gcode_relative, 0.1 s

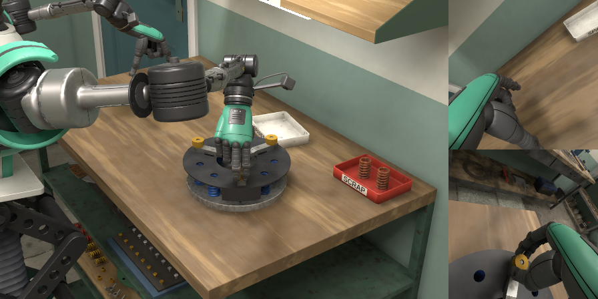R 429 -348 93, -2 -1 -100, -64 -77 2, 18, tips 19 30 124, 23 62 125, 7 64 126, -10 43 56, -22 42 51. L 486 154 146, 0 0 -100, -100 0 0, 72, tips 16 13 123, 15 -106 124, 6 -43 74, -10 -40 66, -22 -39 59. Base. Camera -248 -1308 796, 48 73 -48, 83 -55 0

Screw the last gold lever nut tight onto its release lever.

T1 G91 G1 X0.0 Y-0.1 Z0.7 A0.2 B0.1 C2.9 S18.9
T1 M100 (thumb) -0.1 -3.5 1.0
T1 M100 (index) 0.5 2.0 0.5
T1 M100 (middle) -0.1 2.5 1.0
